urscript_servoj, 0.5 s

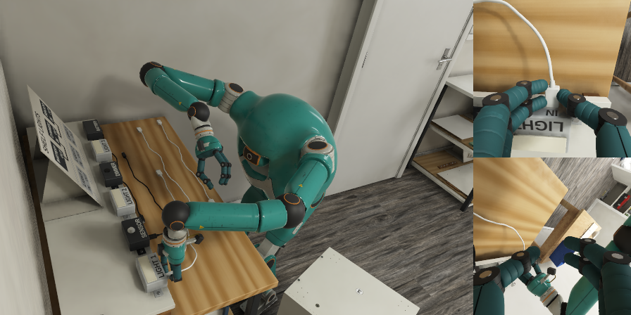R joints 129 58 -76 125 84 -39 -8, 421 113 210, 19 77 -61, -50 61 61, 29, tips 0 -24 145, 12 22 147, -12 22 147. L joints 112 56 -71 60 95 -93 -74, 655 236 70, -1 -6 -100, 24 97 -6, 10, tips 0 14 143, 12 -13 146, -12 -13 146. Torso joints 360. Base. Camera 1056 828 985, -58 -58 -57, -77 63 13
servoj([2.2472, 1.0199, -1.3282, 2.1803, 1.4632, -0.6800, -0.1393]) # right
rq_move(197) # right
set_thumb([0.000, -0.024, 0.145]) # right
set_index([0.012, 0.022, 0.147]) # right
set_middle([-0.012, 0.022, 0.147]) # right
servoj([1.9604, 0.9702, -1.2343, 1.0463, 1.6591, -1.6254, -1.2935]) # left
rq_move(234) # left
set_thumb([0.000, 0.014, 0.143]) # left
set_index([0.012, -0.013, 0.146]) # left
set_middle([-0.012, -0.013, 0.146]) # left
set_torso([0.360])
set_base([0.000, 0.000, 0.0000])

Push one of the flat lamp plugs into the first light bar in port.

servoj([2.1991, 1.1904, -1.3087, 2.2650, 1.6116, -0.7246, -0.1384]) # right
rq_move(196) # right
set_index([0.012, 0.023, 0.147]) # right
set_middle([-0.012, 0.023, 0.147]) # right
servoj([1.9591, 0.9692, -1.2324, 1.0401, 1.6649, -1.6316, -1.2982]) # left
rq_move(220) # left
set_thumb([0.000, 0.019, 0.144]) # left
set_index([0.012, -0.018, 0.147]) # left
set_middle([-0.012, -0.017, 0.146]) # left
set_base([0.000, 0.000, 0.0001])
